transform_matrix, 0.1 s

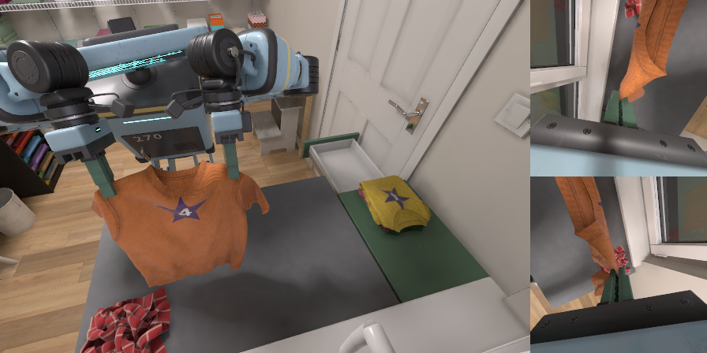R 558 -10 1209, 42 9 -90, 91 1 42, 3. L 559 218 1206, 40 0 -91, -91 0 -40, 3. Base. Camera 906 203 1553, -67 15 -73, 22 97 0
right matrix: -0.041 0.907 0.419 0.558 0.996 0.006 0.086 -0.010 0.075 0.421 -0.904 1.209; gripper: 0.003
left matrix: -0.001 -0.915 0.403 0.559 -1.000 0.001 0.000 0.218 0.000 -0.403 -0.915 1.206; gripper: 0.003
base: 0.000 0.000 0.000

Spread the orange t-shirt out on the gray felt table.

right gripper: 0.006
left matrix: -0.001 -0.915 0.404 0.559 -1.000 0.001 0.000 0.218 0.000 -0.404 -0.915 1.206; gripper: 0.004
